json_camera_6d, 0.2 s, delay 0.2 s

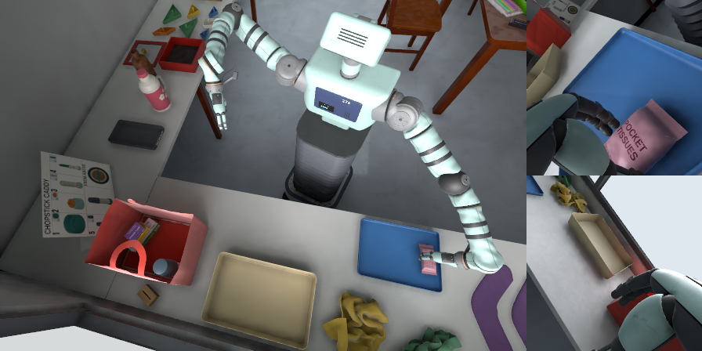R -152 -223 998, 8 41 91, 3 91 -42, 73, tips 13 -4 105, 18 82 106, 4 82 105. L 695 346 1055, 7 41 91, 99 10 -12, 53, tips 13 -7 105, 17 -73 106, 4 -72 106. Base. Camera 1183, -7 -42 -91
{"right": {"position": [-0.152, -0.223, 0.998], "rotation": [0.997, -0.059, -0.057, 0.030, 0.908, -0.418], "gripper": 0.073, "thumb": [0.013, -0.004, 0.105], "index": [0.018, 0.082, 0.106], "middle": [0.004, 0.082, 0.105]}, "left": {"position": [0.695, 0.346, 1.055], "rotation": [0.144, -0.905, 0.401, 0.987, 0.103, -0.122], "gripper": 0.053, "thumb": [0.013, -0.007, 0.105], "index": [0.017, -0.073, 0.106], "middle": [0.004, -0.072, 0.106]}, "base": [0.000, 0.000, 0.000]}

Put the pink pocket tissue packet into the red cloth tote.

{"right": {"position": [-0.152, -0.224, 0.998], "rotation": [0.997, -0.059, -0.058, 0.030, 0.908, -0.419], "gripper": 0.073, "thumb": [0.013, -0.003, 0.105], "index": [0.018, 0.082, 0.106], "middle": [0.004, 0.082, 0.105]}, "left": {"position": [0.696, 0.352, 1.067], "rotation": [0.144, -0.904, 0.402, 0.987, 0.101, -0.126], "gripper": 0.042, "thumb": [0.013, -0.013, 0.105], "index": [0.017, -0.068, 0.106], "middle": [0.003, -0.066, 0.106]}, "base": [0.000, 0.000, 0.000]}
